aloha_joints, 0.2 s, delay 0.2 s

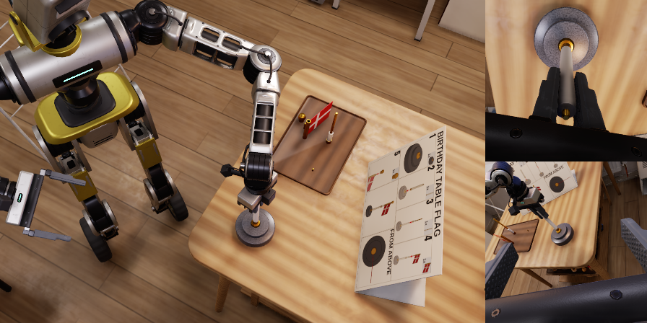R joints 29 74 -16 136 -87 43 15, 399 -147 408, 52 75 -40, 70 -65 -30, 110. L joints 69 46 -76 84 -104 88 -120, 500 263 166, 0 0 -100, -38 92 0, 15. Torso joints 462. Camera 982 -79 1434, -42 26 -87, 51 86 1
[1.207, 0.796, -1.323, 1.472, -1.822, 1.528, -2.098, 0.14, 0.498, 1.284, -0.287, 2.376, -1.518, 0.751, 0.264, 1.00, 0.462]

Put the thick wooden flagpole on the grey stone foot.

[1.231, 0.800, -1.371, 1.468, -1.800, 1.498, -2.861, 0.00, 0.503, 1.280, -0.290, 2.374, -1.519, 0.755, 0.265, 1.00, 0.462]
